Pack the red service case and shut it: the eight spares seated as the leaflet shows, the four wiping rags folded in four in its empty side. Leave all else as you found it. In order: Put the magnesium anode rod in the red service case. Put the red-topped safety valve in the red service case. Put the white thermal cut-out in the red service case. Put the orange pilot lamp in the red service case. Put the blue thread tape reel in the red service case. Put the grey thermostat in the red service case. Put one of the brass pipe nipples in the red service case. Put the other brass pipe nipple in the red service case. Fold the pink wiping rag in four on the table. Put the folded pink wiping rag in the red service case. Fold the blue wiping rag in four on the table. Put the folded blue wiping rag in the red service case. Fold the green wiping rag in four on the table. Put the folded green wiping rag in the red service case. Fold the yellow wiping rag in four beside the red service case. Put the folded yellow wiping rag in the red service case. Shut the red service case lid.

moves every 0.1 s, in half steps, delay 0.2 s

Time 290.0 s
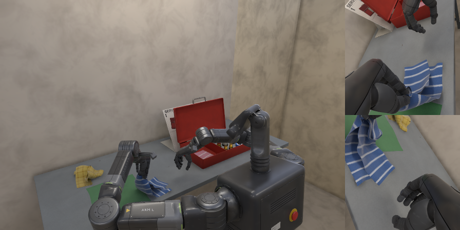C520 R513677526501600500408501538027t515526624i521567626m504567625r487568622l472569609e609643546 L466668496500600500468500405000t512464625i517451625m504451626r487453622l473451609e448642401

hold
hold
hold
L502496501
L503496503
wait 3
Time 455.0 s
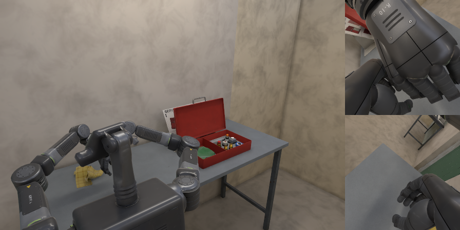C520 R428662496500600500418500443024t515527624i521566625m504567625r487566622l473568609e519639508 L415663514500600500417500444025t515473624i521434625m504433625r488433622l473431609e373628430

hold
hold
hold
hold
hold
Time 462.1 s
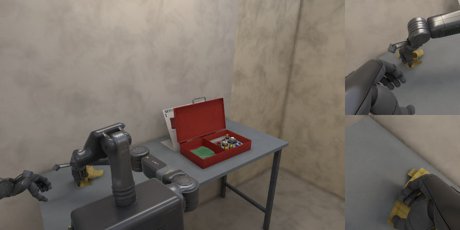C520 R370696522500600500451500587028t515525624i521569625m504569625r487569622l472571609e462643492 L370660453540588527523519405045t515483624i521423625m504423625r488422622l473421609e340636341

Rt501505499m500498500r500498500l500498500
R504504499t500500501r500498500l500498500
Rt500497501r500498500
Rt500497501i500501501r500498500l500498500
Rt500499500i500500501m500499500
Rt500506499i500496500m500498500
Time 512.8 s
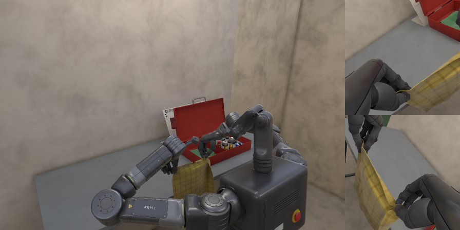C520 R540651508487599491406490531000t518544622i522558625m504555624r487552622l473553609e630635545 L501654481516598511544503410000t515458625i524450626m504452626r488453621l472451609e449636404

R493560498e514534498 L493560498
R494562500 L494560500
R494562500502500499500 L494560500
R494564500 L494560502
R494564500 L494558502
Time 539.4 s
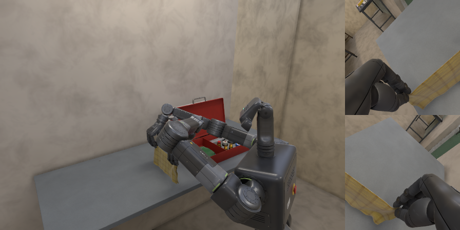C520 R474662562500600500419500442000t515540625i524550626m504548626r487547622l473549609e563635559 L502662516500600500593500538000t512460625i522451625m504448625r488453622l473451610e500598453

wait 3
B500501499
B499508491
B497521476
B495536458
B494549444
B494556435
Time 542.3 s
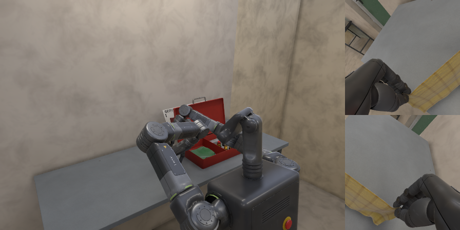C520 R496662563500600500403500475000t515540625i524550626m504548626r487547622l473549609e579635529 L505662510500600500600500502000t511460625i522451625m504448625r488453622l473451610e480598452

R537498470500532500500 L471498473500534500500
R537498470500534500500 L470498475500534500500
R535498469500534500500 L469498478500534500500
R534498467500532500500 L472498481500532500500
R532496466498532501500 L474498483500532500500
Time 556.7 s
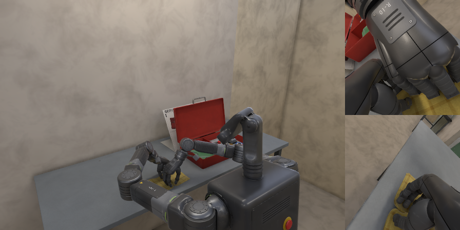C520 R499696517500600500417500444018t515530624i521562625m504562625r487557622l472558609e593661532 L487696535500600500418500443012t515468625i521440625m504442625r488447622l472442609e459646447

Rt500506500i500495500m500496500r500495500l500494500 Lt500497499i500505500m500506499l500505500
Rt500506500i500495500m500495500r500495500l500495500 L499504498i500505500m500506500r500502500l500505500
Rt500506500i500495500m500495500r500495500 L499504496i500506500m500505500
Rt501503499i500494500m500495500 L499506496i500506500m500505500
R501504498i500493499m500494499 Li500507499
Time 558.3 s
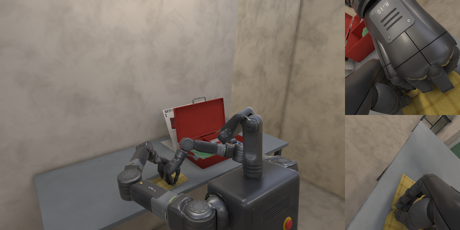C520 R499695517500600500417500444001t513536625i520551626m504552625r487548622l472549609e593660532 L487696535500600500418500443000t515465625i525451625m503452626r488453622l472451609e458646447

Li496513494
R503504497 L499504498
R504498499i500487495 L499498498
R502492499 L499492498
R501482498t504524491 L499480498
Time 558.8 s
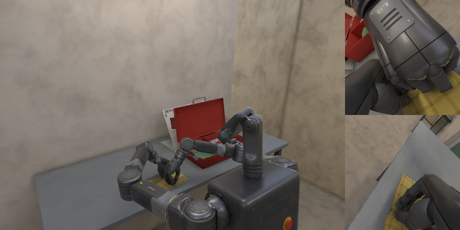C520 R499695517500600500417500444000t513536625i520551626m504552625r487548622l472549609e593660532 L487696535500600500418500443000t513464625i517449626m502452625r488453622l472451609e458646447

R501470496t503525491m501492497 L499468498
R503458495 L501458498
R503456497 L501456498
R502456499t503525490i496487495m500491496 L501456498
R500464500 L499464498
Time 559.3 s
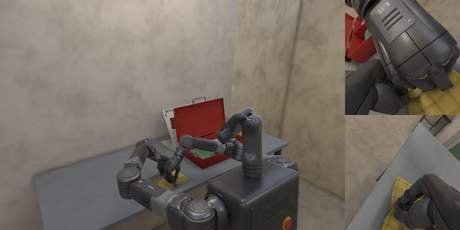C520 R499690517500600500417500444000t515536625i523549625m505552626r487548622l472549609e593658532 L487691535500600500418500443000t513464625i517449625m502452626r488453622l472451609e458643447

R499478498 L500478500
R501490498
hold
L501498498
hold
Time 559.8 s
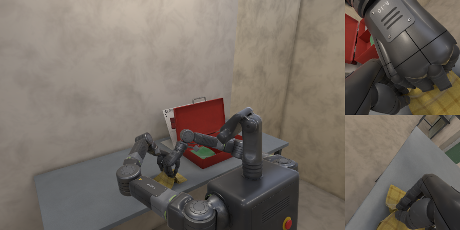C520 R499683517500600500417500444000t512537625i517550625m504552627r487548622l472549609e592655533 L487684535500600500418500443000t513464625i517449625m502452626r488453622l472451609e458640447

R501500498
hold
R501502498
hold
hold
hold
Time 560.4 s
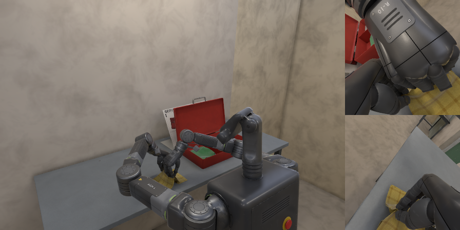C520 R499684517500600500417500444000t512537625i517550625m504552627r487548622l472549609e592655533 L487684535500600500418500443000t513464625i517449625m502452626r488453622l472451609e458640447

R501490498 L501490498
R501482498 L501482498
R501472498 L502470499
R501466498 L502466499
R501464498 L502464499e506478505
R501466498 L501468498
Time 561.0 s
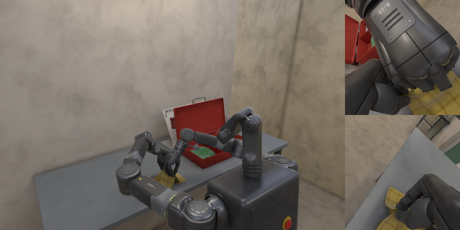C520 R499681517500600500418500443000t512537625i517550625m504552627r487548622l472549609e592654533 L487681535500600500418500443000t513464625i517449625m502452626r488453622l472451609e458639447

R501476498 L501474498
R501482498 L499484498
R502490499 L499490498
R502494499
hold
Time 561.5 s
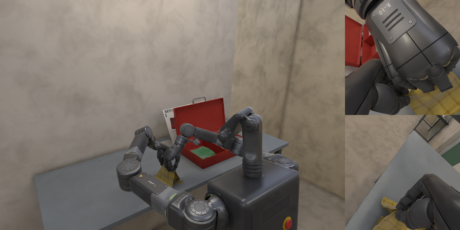C520 R499675517500600500417500444000t512537625i517550625m504552627r487548622l472549609e591650533 L487675535500600500418500443000t513464625i517449625m502452626r488453622l472451609e459635448

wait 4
R501496498
hold
hold
hold
L502496499
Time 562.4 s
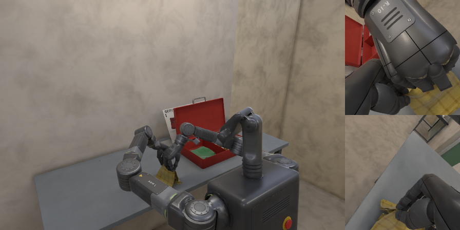C520 R499674517500600500417500443000t512537625i517550625m504552627r487548622l472549609e590650533 L487674535500600500418500443000t513464625i517449625m502452626r488453622l472451609e459635448

R502488499 L502488499
R501478498 L501478498
R503466495 L501466496
R502462493 L502460493
R503458489e494474502 L500458487
R501460483 L501462483
R502468479 L500468479
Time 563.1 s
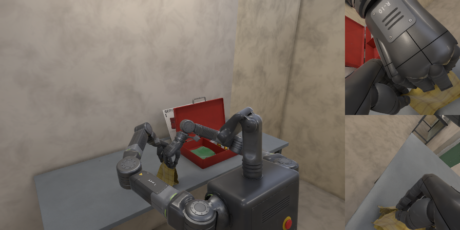C520 R500668517500600500418500443000t512537625i517550625m504552627r487548622l472549609e590647533 L487669535500600500418500443000t513464625i517449625m502452626r488453622l472451609e459632448

R502474477 L502474479
R502486485 L500484485
hold
L501498498
hold
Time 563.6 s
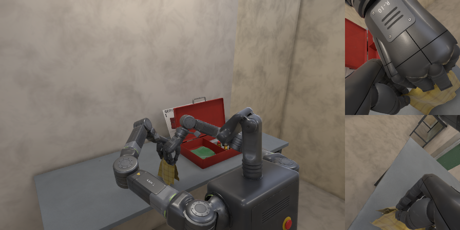C520 R500661513500600500418500443000t512537625i517550625m504552627r487548622l472549609e589643533 L487662531500600500418500443000t513464625i517449625m502452626r488453622l472451609e457629444

hold
hold
hold
hold
hold
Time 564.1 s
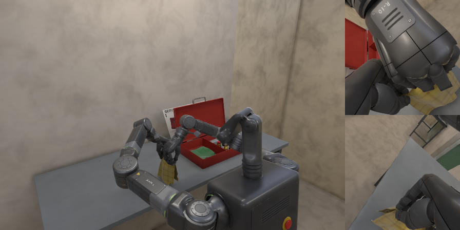C520 R500662513500600500418500443000t512537625i517550625m504552627r487548622l472549609e588643533 L487662531500600500418500443000t513464625i517449625m502452626r488453622l472451609e456629444

hold
hold
hold
hold
hold
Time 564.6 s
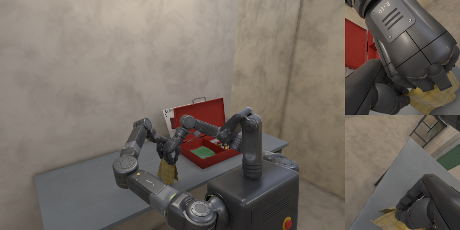C520 R500662513500600500418500443000t512537625i517550625m504552627r487548622l472549609e588643533 L487662530500600500418500443000t513464625i517449625m502452626r488453622l472451609e456629444

hold
hold
R500498500507500504500 L500494500506500505500e498490494
R499500502514500511500 L501488502513500509500
R499502502521500515500 L499482502521500515500
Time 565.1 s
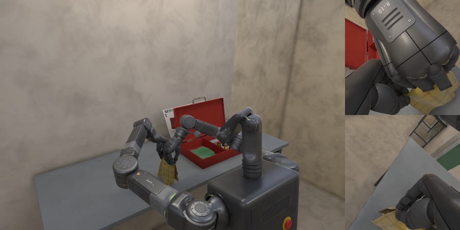C520 R500662513500600500418500443000t512537625i517550625m504552627r487548622l472549609e588643533 L487662530500600500418500443000t513464625i517449625m502452626r488453622l472451609e456629444

R497506505526500517500 L499482502526500517500
R496506507528500519500 L497480503528500519500
R496508507528500519500 L497482503528500519500
R494508508528500519500 L497482503528500519500
R494508508528500519500 L499482502529500521500
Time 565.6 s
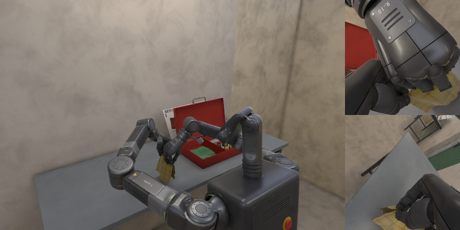C520 R498663515487597520417500444000t512537625i517550625m504552627r487548622l472549609e592643534 L486658532487597519418500443000t513464625i517449625m502452626r488453622l472451609e453627439

R495506510526500519500 L499482502528500519500e486488475
R495508510526500519500 L499484502528500519500
R493508510526500519500e518508503 L499486502526500519500
R493506512528500519500 L500484500526500519500
R493506512528500519500 L500484500528500519500
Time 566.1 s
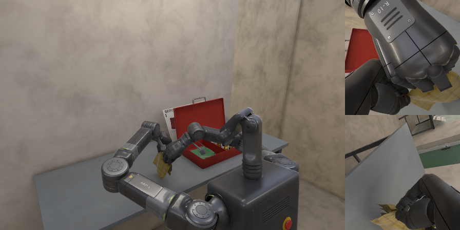C520 R496665518473588540417501444000t512537625i517550625m504552627r487548622l472549609e597646535 L485655534473588539418500443000t513464625i517449625m502452626r488453622l472451609e449624432

R493506512528500519500 L500486500528500519500
R491508513528500519500 L500488500528500519500
R489506514526500519500 L500488500526500519500
R489506514526498519500 L502488499526500519500
R492506515526500519500 L502488499526500519500
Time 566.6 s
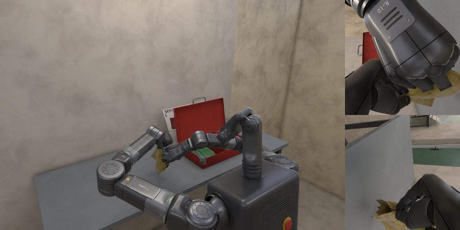C520 R493666523460568561417501444000t512537625i517550625m504552627r487548622l472549609e601649535 L484651535459568560418500443000t513464625i517449625m502452625r488453622l472451609e446624427

R493504512523500516500 L501492498523500516500
R496502507516500512500 L502492499516502512500
L502494499508502506500e499500498
hold
R502498499502500499500
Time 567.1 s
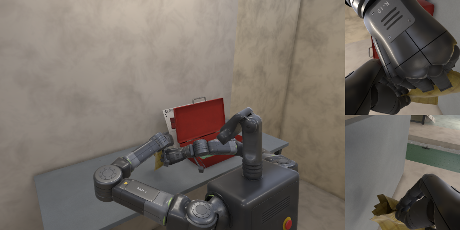C520 R490667526452551571417500444000t512537625i517550625m504552627r487548622l472549609e603656535 L483649536451551571418500443000t513464625i517449625m502452625r488453622l472451609e445627424

hold
hold
hold
hold
R501498498
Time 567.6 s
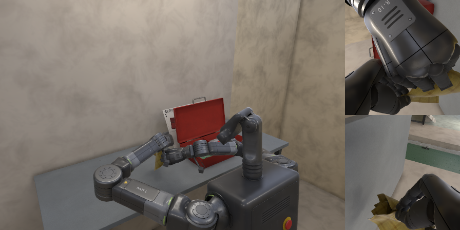C520 R490667527451549572417501444000t512537625i517550625m504552627r487548622l472549609e603656535 L483648536451550571417500444000t513464625i517449625m502452625r488453622l472451609e445626424

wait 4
Rt504514495i503495498m500500498r500507501l498507501
Rt503494499i503513501m500512499r499521502l497517502
Rt503479500i502525500m500523500r499525500l500529500
Rt502475500i501524500m501526499r500523499
Rt500482500i501518499m501516499r502512498
Rt500493500r502507499l501506499
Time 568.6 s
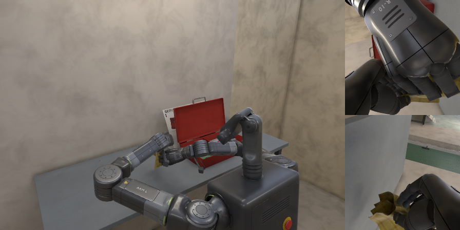C520 R490667527451550572417501444027t515526625i520567626m503568626r486570623l470572611e603656535 L483648536451550571417500444000t513464625i517449625m502452625r488453622l472451609e445626424

Rt500499500m500501500r501503499
Ri500501500
hold
hold
hold
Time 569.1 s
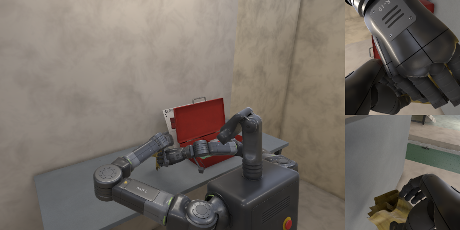C520 R490667527451550572417501444050t515514624i521579625m504580625r488580622l472582609e603656535 L483648536451550571417500444000t513464625i517449625m502452625r488453622l472451609e445626424

hold
hold
hold
R500498500
R499500502
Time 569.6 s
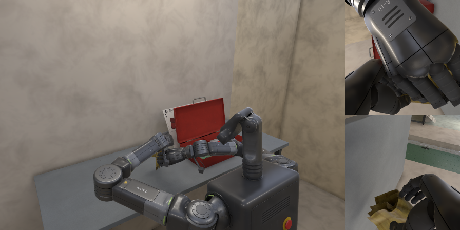C520 R490667527451550572417501444050t515514624i521579625m504580625r488580621l472582609e603656535 L483648536451550571417500444000t513464625i517449625m502452625r488453622l472451609e445626424

R497502505
R495504506
R493506506
R492506507
R492506509
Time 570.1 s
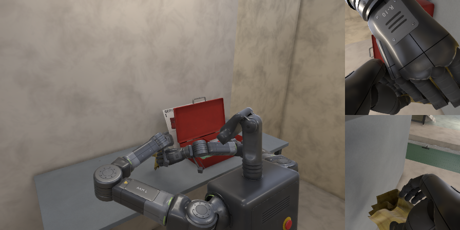C520 R489668528451550572417501444050t515514624i521579625m504580625r488580621l472582609e603656534 L483648536451550571417500444000t513464625i517449625m502452625r488453622l472451609e445626424

R492504509
R495504506
R497502503
hold
R500498500
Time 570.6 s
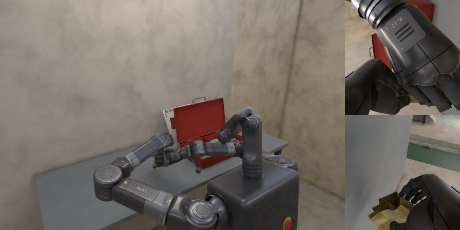C520 R487669530451550572417501444050t515514624i521579625m504580625r488580621l472582609e602657534 L483648536451550571417500444000t513464625i517449625m502452625r488453622l472451609e445626424

hold
hold
hold
hold
hold
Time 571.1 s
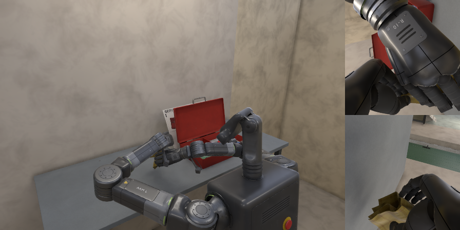C520 R487670530451550572417501444050t515514624i521579625m504580625r488580621l472582609e602657534 L483648536451550571417500444000t513464625i517449625m502452625r488453622l472451609e445626424

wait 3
R504498501t500504500i500497500m500497500r500497500l500498500
R507496502t500505500i500495500m500495500r500495500l500496500
R507496504t500505500i500495500m500495500r500495500
R507494504t500504500i500495500m500495500r500495500l500496500
Rt500504500i500495500m500495500r500495500l500496500
R504496501t500504500i500495500m500495500r500495500l500496500
Rt500504500i500495500m500495500r500495500l500496500
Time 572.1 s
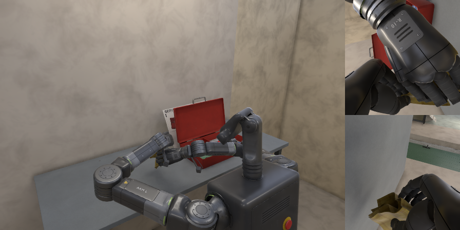C520 R488669531451550572417501444038t515520624i521573625m504573625r488574621l472577609e603657534 L483648536451550571417500444000t513464625i517449625m502452625r488453622l472451609e445626424

R502498499t500504500i500495500m500495500r500495500l500496500
Rt500504500i500495500m500495500r500495500l500495500
Rt500504500i500495500m500495500r500495500l500495500
Rt500504500i500495500m500495500r500495500l500495500
Rt500504500i500495500m500495500r500495500l500494500
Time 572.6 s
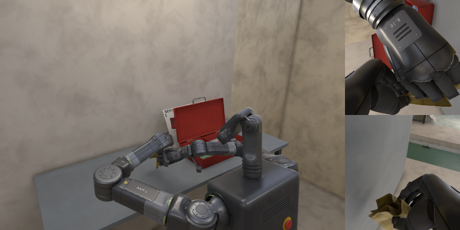C520 R488669531451550572417501444026t515525624i521566625m504566625r488566622l472571609e603657534 L483648536451550571417500444000t513464625i517449625m502452625r488453622l472451609e445626424

Rt500505500i500495500m500495500r500495500l500494500
Rt500505500i500495500m500495500r500495500l500494500
Rt500505500i500495500m500495500r500495500l500494500
Rt500505500i500495500m500495500r500495500l500494500
Rt500505500i500495500m500495500r500495500l500494500
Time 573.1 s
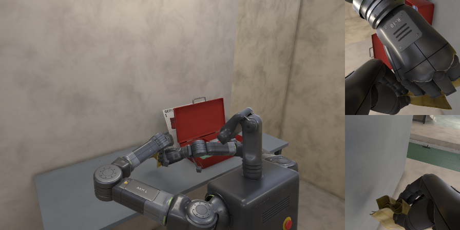C520 R488669531451550572417501444010t515533624i521557626m504557625r488558622l472561610e603657534 L483648536451550571417500444000t513464625i517449625m502452625r488453622l472451609e445626424

Rt500505500i500494500m500495500r500495500l500494500
Rt499506500i500494499m500494500r500495500l500494500
Rt499507499i500493498m500494499r500495500l500495500
Rt500509497i499494498m500497498r500496500
Rt501518494i498489496m500494497
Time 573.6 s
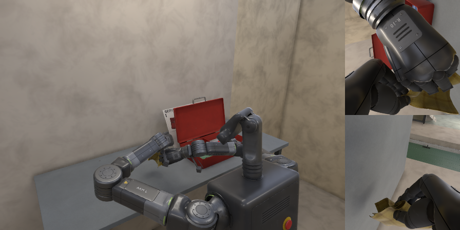C520 R488669531451550572417501444002t515535626i522553626m504551627r488550622l472552610e603657534 L483648536451550571417500444000t513464625i517449625m502452625r488453622l472451609e445626424

Rt502526490i498485494m501492496
Rt502528490i498484494
Rt502528489
hold
Ri503484494m500491496
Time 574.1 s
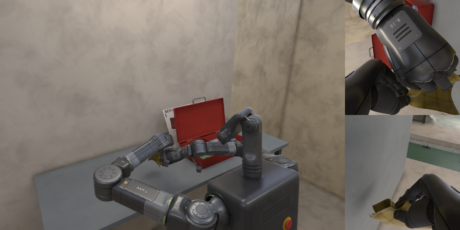C520 R488669531451549572417501444001t515536626i520552626m505551627r487548622l472549610e603657534 L483648536451550571417500444000t513464625i517449625m502452625r488453622l472451609e445626424

hold
Rt503528489
Rt504529489i494489495m500490495
Ri494491496
hold
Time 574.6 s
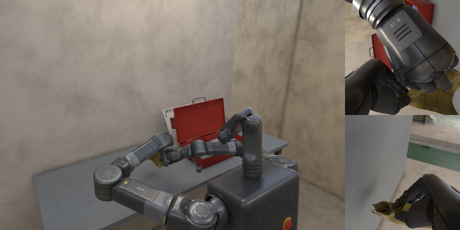C520 R488669531451549572417501444000t512536626i526546624m504552627r487547622l472549610e603657534 L483648536451550571417500444000t513464625i517449625m502452625r488453622l472451609e445626424

Ri497489495
Ri498488494
hold
Ri496488495
hold
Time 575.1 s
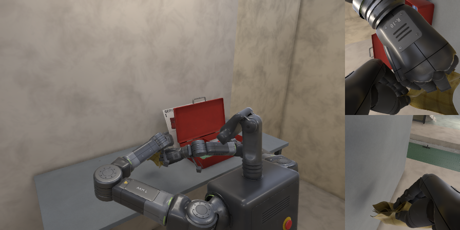C520 R488669531451550572417501444000t511536625i524547625m503552627r488547622l472549610e603657534 L483648536451550571417500444000t513464625i517449625m502452625r488453622l472451609e445626424

hold
hold
hold
hold
hold
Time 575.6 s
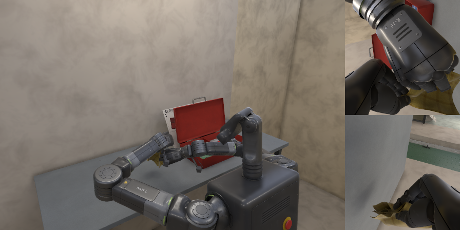C520 R488669531451550572417501444000t511537625i523547625m503552627r488547622l472549610e603657534 L483648536451550571417500444000t513464625i517449625m502452625r488453622l472451609e445626424

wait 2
R505498494493500496500 L499498498494498495500
R508496491487500491500 L500500500487498491500
R509492487480500487500 L500500500480500487500
R512492484474500483500 L501502502477500484500
R512492484472500481500 L501502502474500481500
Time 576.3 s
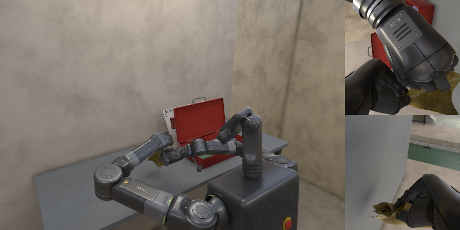C520 R488669531452552570417501444000t511537625i523547625m503552627r487547622l472549610e603655535 L483649536452553570418500443000t513464625i517449625m502452625r488453622l472451609e445625424

R512492484472500481500 L501504502472500481500
R512490484472500481500 L500504500472500481500
R512490484474502481500 L500506500474500481500e513494523
R510490485474500481500 L500506500474500481500
R510490485472500481500 L500506500474500481500
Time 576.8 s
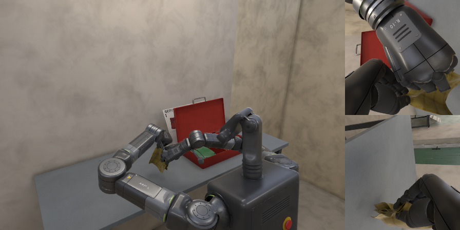C520 R491669527462575555418500443000t511537625i523547625m503552627r487547622l472549610e601649535 L483651536462575554418500443000t513464625i517449625m502452626r488453622l472451609e448622428

R511490486472500481500 L500508500472500481500
R509490487472500481500 L500510500472500481500
R509490487474500481500e480482497 L500510500472500481500
R509490487474500481500 L500510500474500481500
R509488487474500481500 L502510499474500481500
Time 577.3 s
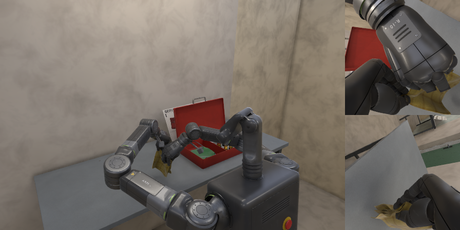C520 R494667522476591535418500443000t511537625i523548625m503552627r488547622l472549610e596645535 L483654536476591534418500443000t513464625i517449625m502452626r488453622l472451609e451623435

R509488487472500481500 L503510497472500481500
R507488490472500481500 L503512497472500481500
R508490491474500481500 L501514498474500483500
R506492492479502485500 L501510498479500485500
R504494493485500490500 L503506497485500490500
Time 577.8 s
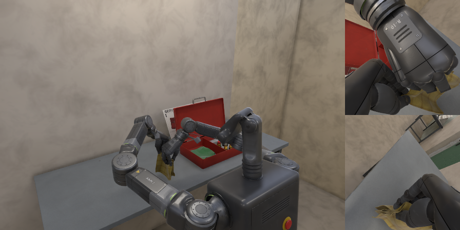C520 R496666519490598514418500443000t511537625i523548625m503552627r488547622l472549610e591643534 L484657535491599514418500443000t513464625i517449625m502452626r488453622l472451609e457625444

R503496495492500494500
hold
hold
L499498498500500500500
hold
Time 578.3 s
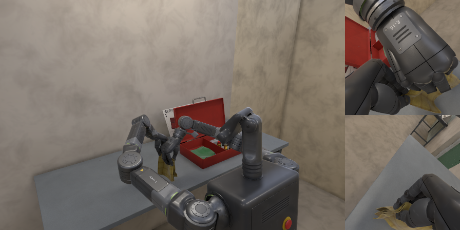C520 R497665517501600500418501443000t511537625i523548625m503552627r488547622l472549610e588642533 L485660534500600500418500443000t513464625i517449625m502452626r488453622l472451609e460627448

hold
hold
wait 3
R507494494495500497500 L504500493495500497500
R509490487490500493500 L509502487490500493500
R513488482482500489500 L512504484482500489500e514502511
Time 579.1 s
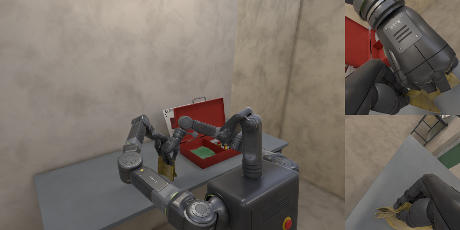C520 R497665517501600500418501443000t511537625i523548625m503552627r488547622l472549610e588642533 L484660534500600500418500443000t513464625i517449625m502452626r488453622l472451609e460627448

R516486477479500485500 L515506481479500485500e515502516
R518484476477500484500 L515506479477500484500
R516482477477500484500 L516508477477500484500
R516484477477500484500 L516508475477500484500
R516486477477500484500 L517510474477500484500
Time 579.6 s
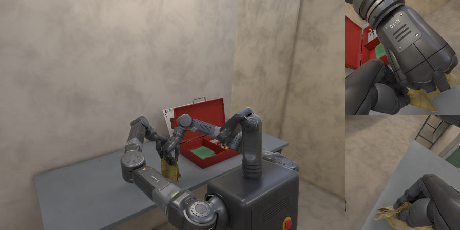C520 R501662512511598484418500443000t511537625i523548625m503552627r488547622l472549610e586642532 L488661530511598484418500443000t513464625i517449625m502452626r488453622l472451609e462628450

R516486477477500484500 L517510474477500484500
R515486479477500484500 L517508474477500484500
R512488484482500487500 L515506479482500487500
R509490487486500489500 L510504485487500491500
Re498494499 L505500490
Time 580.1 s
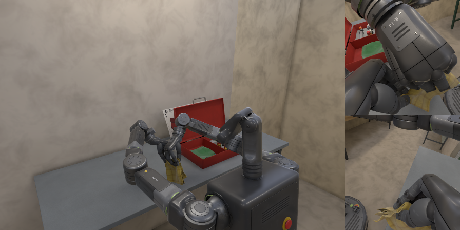C520 R505659507523591467418500443000t511537625i523548625m503552627r488547622l472549610e583643531 L492664524523591466418500443000t513464625i517449625m502452626r488453622l472451609e464632453

L503500495498500499500
hold
hold
L501498498
hold
